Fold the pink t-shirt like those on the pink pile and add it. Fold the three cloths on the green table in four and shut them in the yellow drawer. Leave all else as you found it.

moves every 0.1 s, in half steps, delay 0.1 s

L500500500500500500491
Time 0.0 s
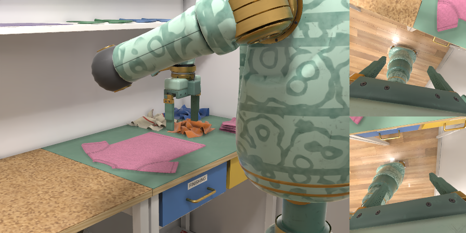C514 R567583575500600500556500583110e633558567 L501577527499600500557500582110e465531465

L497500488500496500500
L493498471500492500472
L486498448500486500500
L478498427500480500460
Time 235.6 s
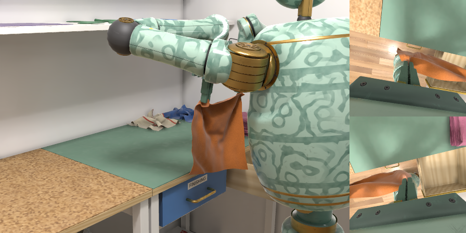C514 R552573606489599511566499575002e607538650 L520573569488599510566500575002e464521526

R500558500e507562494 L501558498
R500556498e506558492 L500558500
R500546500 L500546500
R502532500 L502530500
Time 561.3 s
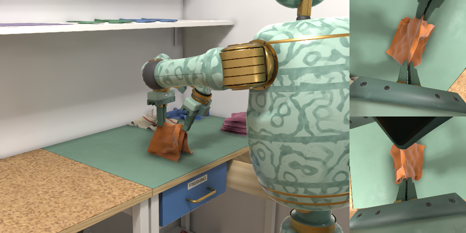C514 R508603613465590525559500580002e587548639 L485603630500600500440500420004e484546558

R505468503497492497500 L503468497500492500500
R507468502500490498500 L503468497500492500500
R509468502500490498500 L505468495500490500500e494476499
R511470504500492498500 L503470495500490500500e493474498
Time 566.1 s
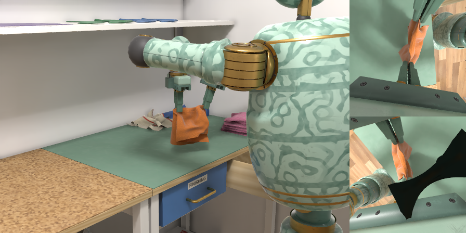C514 R526589628472595488457499590002e612547650 L502589617501600500543500410004e475528549

R512498507500476498500 L523500486500474500500
R512500507501474498500 L523500486500474500500
R510500508501474498500 L521498487500474500500
R510498508501474498500 L523498486500474500500
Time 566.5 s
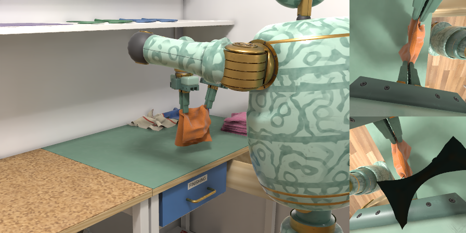C514 R529589630476596483441500580002e612548650 L507589614500600500560500420004e475526549

R510498506502474500500 L523498486500474500500
R508498506500474500500 L524498488498476500500
R508500506500474498500 L526498490498476499500
R508500508502474500500 L527498492500474498500
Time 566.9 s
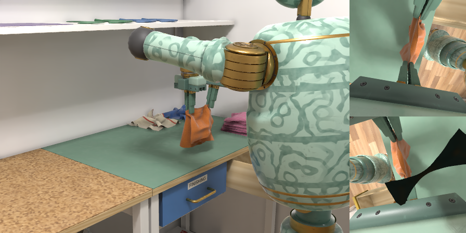C514 R531589632481596479426500567002e612548650 L512589611500600500574500433004e476523550

R510500506502474500500 L527498492500474500500
R510498506500474500500 L527500492500474500500
R508498506500474500500 L529498493500474500500
R508500506501474498500 L532498495500474500500
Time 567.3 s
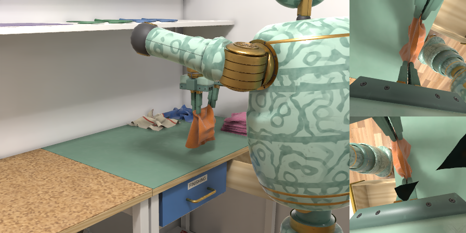C514 R532589634485596476414500551002e611548650 L518589610500600500586500449004e478520551

R507500504501474498500 L530500495498474500500
R507498504500474500500 L530498495500474500500
R505498505500474500500 L532498495500476500500
R505498503502474500500 L530498495500476498500
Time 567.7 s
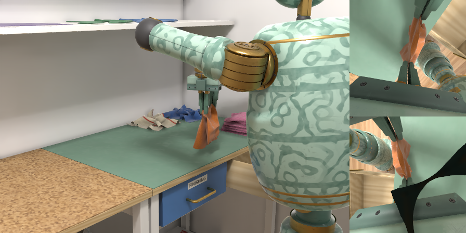C514 R534589635491596474406500533002e610548649 L524589609500600500594500467004e481517554

R503498503502480500500 L524498496500480500500
R502500501500486500500 L518498498500486500500
R502500501500492500500 L512500497500492500500
hold
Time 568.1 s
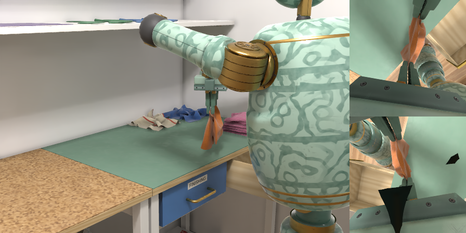C514 R534589636495596473402500520002e608548649 L529589608500600500598500480004e484515555

hold
hold
hold
B500500495
B500500484
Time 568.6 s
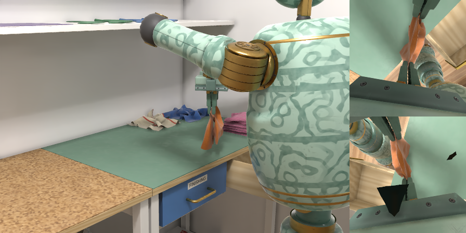C514 R535589636495596473402500519002e609548649 L529589608500600500598500481004e484515556

B500500469
B500500455
B500500444
B500500437
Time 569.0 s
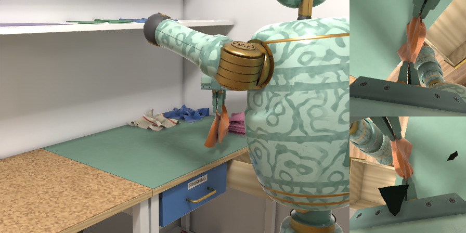C514 R547589642492596474405500530002e625548646 L539589615500600500595500470004e489515569

B500500431
B500500428
B500500429
B500500433
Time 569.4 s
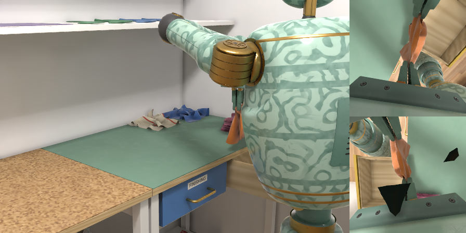C514 R573589649487596476413500549002e650548637 L559589625500600500587500451004e501515591

B500500440
B500500449
B500500462
B500500476
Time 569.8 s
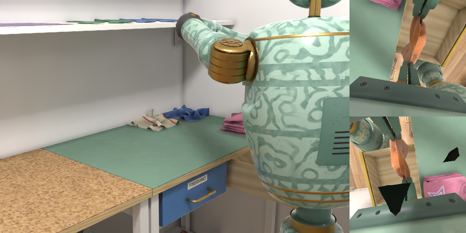C514 R595589651483596479423500563002e667548627 L577589629500600500577500437004e513515605

B500500490
hold
hold
B500500500
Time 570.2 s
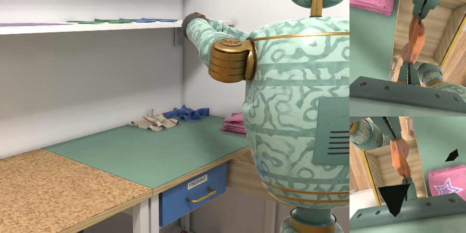C514 R599589651482596479425500566002e669548625 L580589630500600500575500434004e514515607

hold
hold
hold
hold
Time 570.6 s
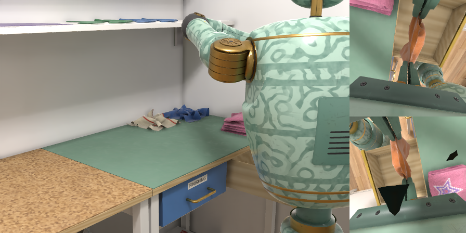C514 R599589651482596479425500566002e669548625 L580589630500600500575500434004e514515607

hold
hold
hold
R500500498 L500500498
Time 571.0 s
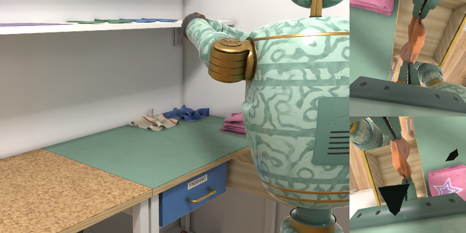C514 R599589651482596479425500566002e669548625 L580589630500600500575500434004e514515607

R496506499 L496506499
R492514500500500502500 L492516500500500502500
R488524503503500503500 L488526503503500503500
R486532503 L486532503
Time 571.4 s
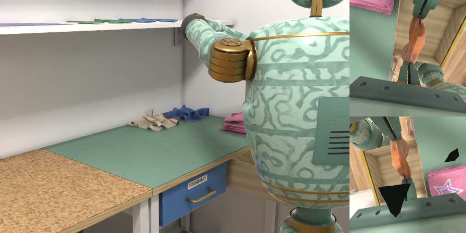C514 R598590651482596479425500566002e668549625 L579590630500600500575500434004e514516607

R484534502503500503500 L484534502503500503500
R484536502503500503500 L484536502503500503500
R486536503503500503500 L486538501503500503500
R488536503505500503500 L486536503503500503500
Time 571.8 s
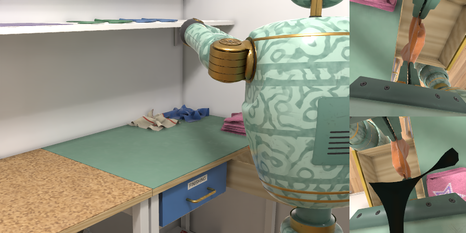C514 R594599652479596481424497565002e666556624 L576599631497600502575504434004e513521608

R488538501505502503500 L488536503503500503500
R490538502503502503500 L490536502503500503500
R492538502503500503500 L492538502503500503500
R492536502503500505500 L492538502503500503500
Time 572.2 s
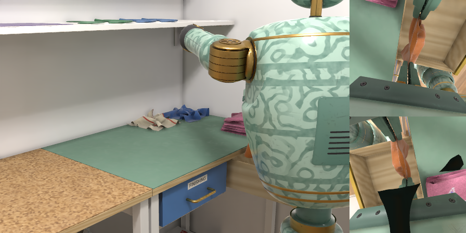C514 R592608653477596484425493566002e664562622 L573607632495600504575507435004e513526608

R494538501505500505500 L494540501505500503500
R497538503505500503500 L496538501505500503500
R497538503503500503500 L496538501503500503500
R497538503503500505500 L497538503503500505500
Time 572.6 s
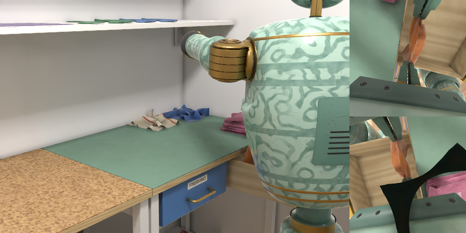C514 R590616653474596486425489565002e664568620 L572616632492599507575511435004e515531609

R496540501505500505500 L497538503505500505500
R498538500505500505500 L498538500505500505500
R501536498 L501538496503500503500
R507536494503502503500 L506536492503500503500
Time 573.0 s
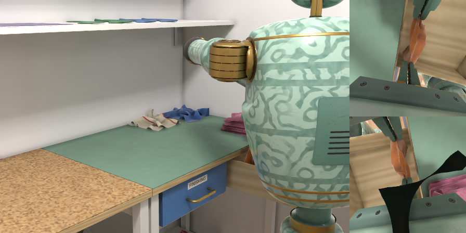C514 R590625654471595488425485564002e664573617 L572625633488599510575515435004e518537610

R514534489505502505500 L514532489503500503500
R519532485 L517528486505500503500
R519530483503500503500 L518530481503500503500
R519528483503500503500 L518530481503500503500
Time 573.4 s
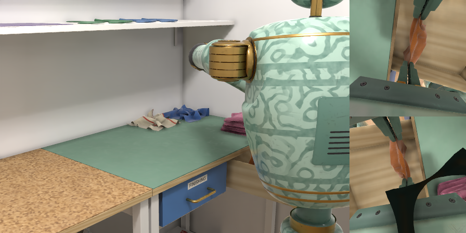C514 R593632651468594491426481565002e669578613 L575632630486598512574519436004e523541610

R521528483503500503500 L521528483503500503500
R520528481503500503500 L521526483503500503500
R522526480503500503500 L520526481503500503500
R522524480503500503500 L522526478
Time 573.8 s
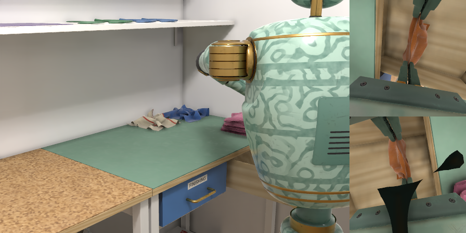C514 R596638648466594493426478564002e673580610 L578638627484598514574521436004e528545610

R523524482503500503500 L522524478502500501500
R522524480503500503500 L522524480503502503500
R522526480 L522524480503500503500
R522526480503500503500 L524524478503500503500e525530492
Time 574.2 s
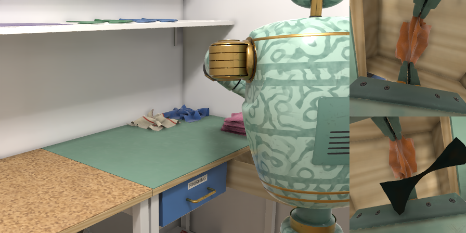C514 R602644643464593495427475564002e680584604 L584645623481597516573525436004e536550609

R524526480503500503500 L522524480505500503500e518542490
R522524480505500503500 L522524480505500503500e515546486
R522524480503500503500 L522524478503500503500e517548484
R522522480503500503500 L522524478503500503500e516548482
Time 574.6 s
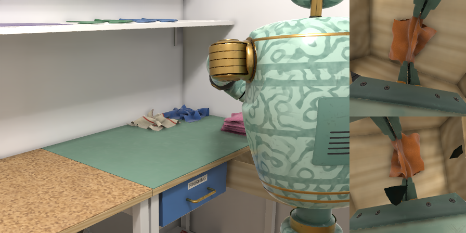C514 R607650639462592497428472563002e686586598 L589650618479596518573528437004e540560606

R524524480503500503500 L524524480503500503500e518548479
R524524480505500503500 L524522478503500503500e519546477
R524524478503500505500 L524522478505500503500e519546475
R522522480503500503500 L522522480505502503500e518544473
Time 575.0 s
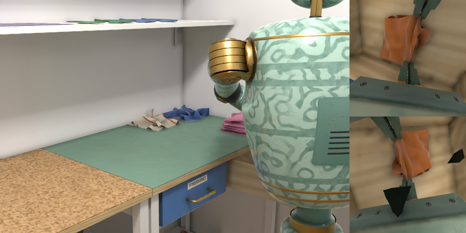C514 R611655635459591499428469562002e690587594 L593655614476595520572531438004e543568603

R519518485503500503500 L519518483e515534478
R514512489 L511512487502500501500e512524483
R508506492 L506506492e506514490
hold
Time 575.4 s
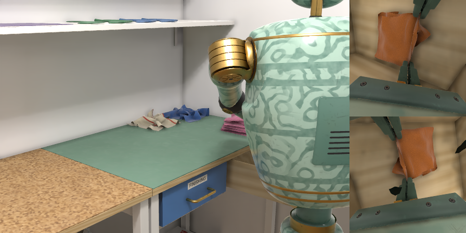C514 R615659632457590500429466562002e694588589 L597659611474594523571534438004e546576598

hold
hold
R500494500500500498500 L501494498498500499500
R502488500497500495500 L503490497495500495500
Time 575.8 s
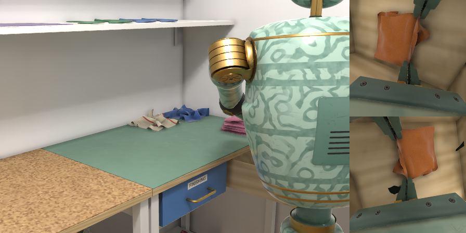C514 R616659632457590500429466562002e694588589 L598659610475594522571533438004e546576598

R505484497494500491500 L503484497492500492500
R509480494493500487500 L505480497489500490500
R509480494490500486500 L509480496489500490500
R509482496490500486500 L511482493489500488500
